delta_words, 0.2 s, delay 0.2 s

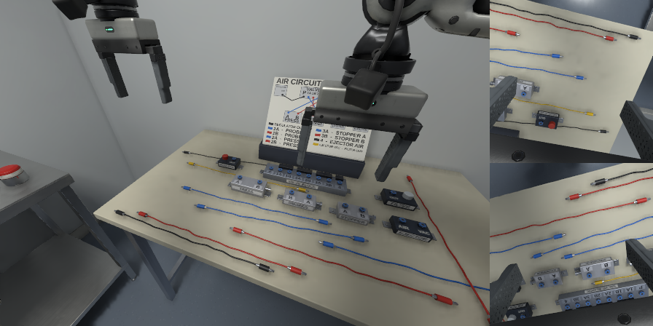R 155 171 241, 0 100 0, -93 0 36, 110. L -212 96 389, 0 100 0, -93 0 36, 110. Base. Head 21 35. Camera 490, 0 57 82, 100 0 0

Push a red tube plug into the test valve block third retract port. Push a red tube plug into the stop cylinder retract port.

R away 1 tipaway 0 L away 1 tipaway 0 B607500503
